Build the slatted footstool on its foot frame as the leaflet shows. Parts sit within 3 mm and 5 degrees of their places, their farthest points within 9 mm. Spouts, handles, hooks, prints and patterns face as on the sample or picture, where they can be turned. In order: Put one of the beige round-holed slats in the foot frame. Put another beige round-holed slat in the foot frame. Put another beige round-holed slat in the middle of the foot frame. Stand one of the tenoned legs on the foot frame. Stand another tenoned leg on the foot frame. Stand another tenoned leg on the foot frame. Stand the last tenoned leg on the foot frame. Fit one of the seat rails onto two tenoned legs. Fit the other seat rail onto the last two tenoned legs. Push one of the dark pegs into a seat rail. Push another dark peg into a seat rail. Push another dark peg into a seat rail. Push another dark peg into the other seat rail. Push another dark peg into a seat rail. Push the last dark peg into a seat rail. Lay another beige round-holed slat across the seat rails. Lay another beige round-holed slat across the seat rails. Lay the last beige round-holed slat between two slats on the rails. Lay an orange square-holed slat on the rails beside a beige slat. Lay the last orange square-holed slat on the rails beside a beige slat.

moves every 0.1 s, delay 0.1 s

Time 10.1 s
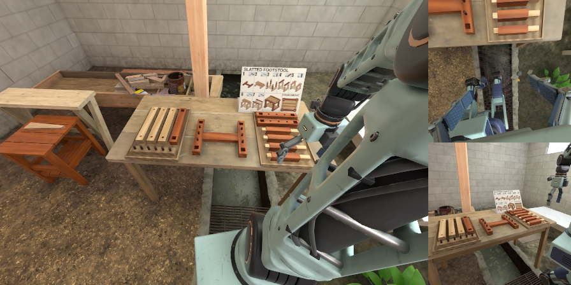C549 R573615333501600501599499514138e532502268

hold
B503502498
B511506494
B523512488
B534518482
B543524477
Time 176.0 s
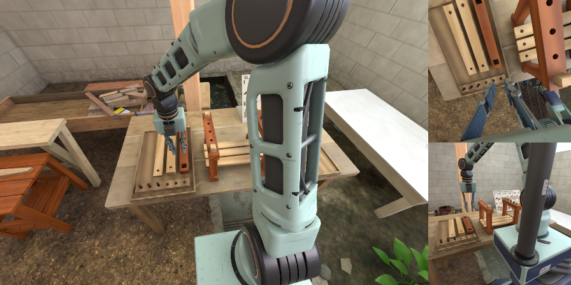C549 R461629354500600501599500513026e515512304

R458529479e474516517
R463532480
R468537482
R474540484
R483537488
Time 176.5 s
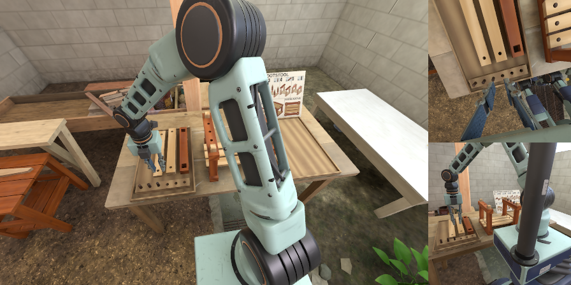C549 R439646343500600500599500513026e500521313

R492530494
R498520498
R500514499
R500507500
hold
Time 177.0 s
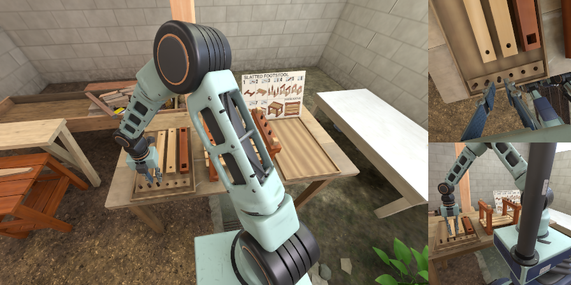C549 R434661339499600500599501513026e491528317

hold
hold
hold
R499506501
R499512502
R499516501
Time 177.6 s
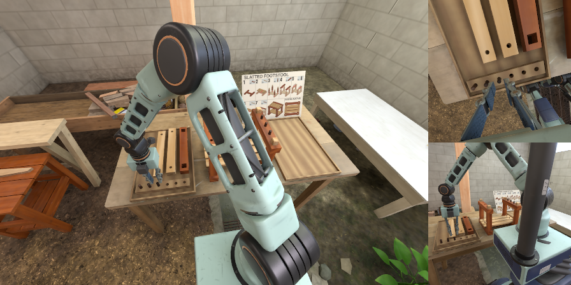C549 R434662340499600500599501513026e490529317

R500515500
R500511499
R500505500
hold
hold
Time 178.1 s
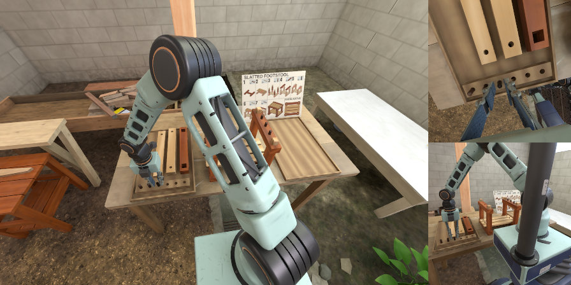C549 R434669340499600500599501513026e488533319

R500500500500500500474
hold
hold
hold
hold
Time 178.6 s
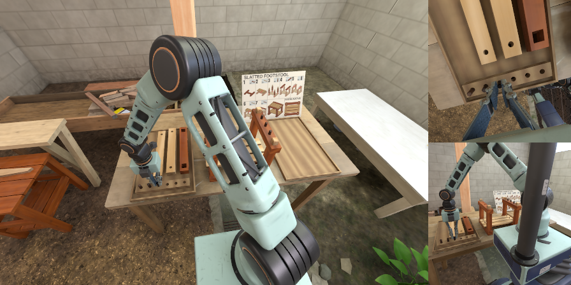C549 R434669340499600500599501513011e487533319

hold
hold
hold
R500489500
R501478501
R507471506
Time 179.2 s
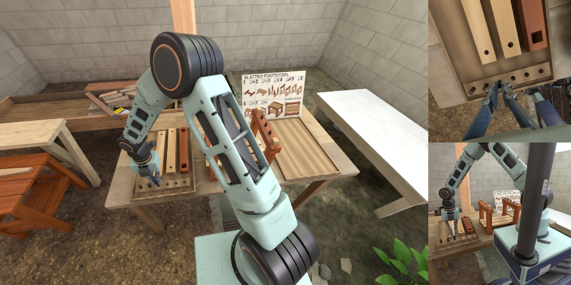C549 R434666340499600501599501513010e488532318

R513469513
R521467521e530485500
R528465526e533484499
R532466529
R532467530
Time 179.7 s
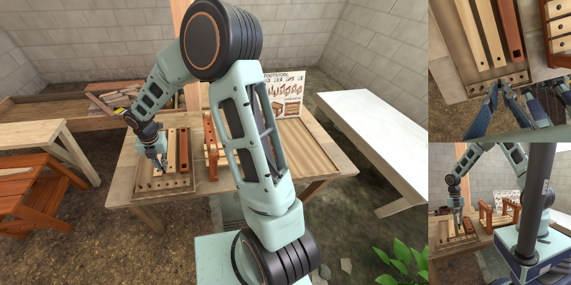C549 R445648350499600501599501513010e502523316

R532468531
R532470530
R533470531
R534471532
R533472532
